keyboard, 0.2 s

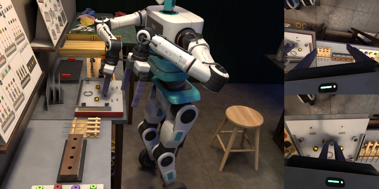R -145 737 1264, -17 98 1, -8 0 -100, 22. L -15 593 991, -20 98 -8, 37 0 -93, 128. Base. Camera 806, 3 51 86, 100 -7 0

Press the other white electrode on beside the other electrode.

R> r4
